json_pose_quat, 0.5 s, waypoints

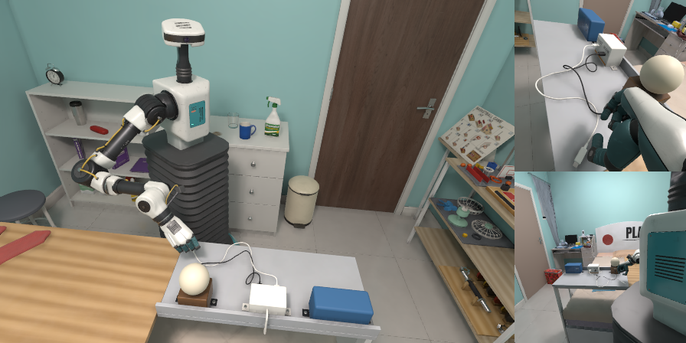R 413 -316 64, 5 35 -94, 100 -9 2, 12, tips 17 28 106, 17 67 108, 6 43 74, -10 40 66, -22 39 59. Base. Camera 1013 -719 842, -53 65 -54, 75 66 6
{"arm": {"position": [0.413, -0.316, 0.064], "rotation": [0.113, -0.726, -0.664, -0.139], "gripper": 0.012, "thumb": [0.017, 0.028, 0.106], "index": [0.017, 0.067, 0.108], "middle": [0.006, 0.043, 0.074], "ring": [-0.010, 0.040, 0.066], "little": [-0.022, 0.039, 0.059]}, "base": [0.000, 0.000, 0.000]}

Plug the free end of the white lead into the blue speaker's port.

{"arm": {"position": [0.406, -0.321, 0.041], "rotation": [0.138, -0.499, -0.850, -0.095], "index": [0.017, 0.066, 0.108], "middle": [0.006, 0.044, 0.074], "ring": [-0.010, 0.041, 0.065], "little": [-0.022, 0.040, 0.059]}}
